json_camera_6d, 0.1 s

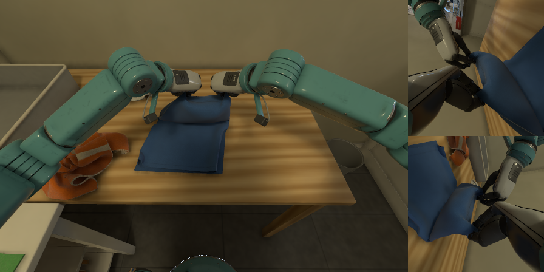R 66 -131 542, 14 0 99, -94 -30 13, 0, tips 14 37 124, 22 51 126, 2 49 126. L -55 -134 545, -13 0 99, -95 29 -12, 1, tips 14 -33 125, 22 -49 125, 8 -49 126. Base. Head 0 53. Camera 528, 0 -61 -79
{"right": {"position": [0.066, -0.131, 0.542], "rotation": [-0.300, 0.953, 0.044, -0.944, -0.303, 0.131], "gripper": 0.000, "thumb": [0.014, 0.037, 0.124], "index": [0.022, 0.051, 0.126], "middle": [0.002, 0.049, 0.126]}, "left": {"position": [-0.055, -0.134, 0.545], "rotation": [0.284, 0.958, 0.039, -0.950, 0.287, -0.124], "gripper": 0.001, "thumb": [0.014, -0.033, 0.125], "index": [0.022, -0.049, 0.125], "middle": [0.008, -0.049, 0.126]}, "base": [0.000, 0.000, 0.000], "head": [-0.001, 0.918]}

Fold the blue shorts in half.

{"right": {"position": [0.067, -0.131, 0.542], "rotation": [-0.297, 0.954, 0.043, -0.944, -0.300, 0.134], "gripper": 0.000, "thumb": [0.018, 0.067, 0.111], "index": [0.018, 0.028, 0.115], "middle": [0.005, 0.038, 0.119]}, "left": {"position": [-0.055, -0.135, 0.545], "rotation": [0.281, 0.959, 0.038, -0.951, 0.284, -0.123], "gripper": 0.000, "thumb": [0.018, -0.063, 0.112], "index": [0.018, -0.029, 0.115], "middle": [0.005, -0.038, 0.120]}, "base": [0.000, 0.000, 0.000], "head": [-0.001, 0.918]}
